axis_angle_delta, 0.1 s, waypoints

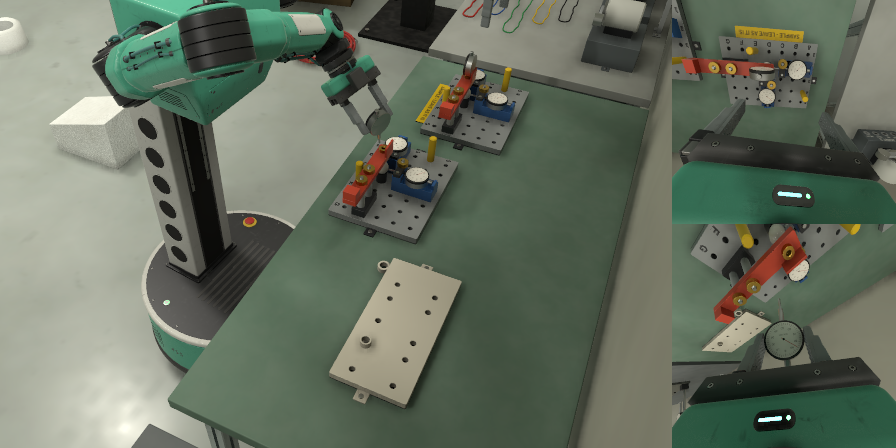R 500 -1 235, 65 -1 -76, 31 92 24, 55. L 551 502 273, 0 0 -100, 0 100 0, 110. Base. Camera 1019 -975 1028, -38 60 -71, 85 53 0

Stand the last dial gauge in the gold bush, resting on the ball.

right position: -1.1 3.7 0.8; rotation: -0.50 -0.17 0.85 16.9; gripper: 4.4
left position: 0.0 0.0 0.0; rotation: 0.61 -0.79 -0.06 0.1
base: 0.1 0.0 0.0
